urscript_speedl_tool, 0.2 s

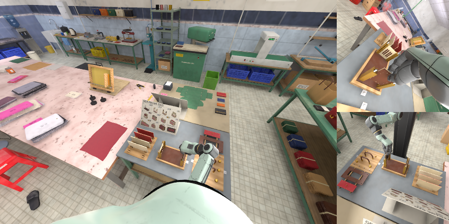R 128 839 383, 1 97 24, -90 -10 43, 0, tips 20 46 150, 32 63 151, 8 66 150, -13 52 67. Base. Head 23 46. Camera 1009, 0 72 70, 100 0 0

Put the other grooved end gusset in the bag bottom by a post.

speedl(in_tool([0.024, -0.011, 0.109, 0.00, 0.00, 0.00]), a=5)
rq_move(254)
set_thumb([0.000, 0.000, 0.000])
set_index([0.000, 0.000, 0.000])
set_middle([0.000, 0.000, 0.000])
set_ring([0.000, 0.000, 0.000])
set_base([0.000, 0.000, 0.00])
set_head([0.00, 0.00])
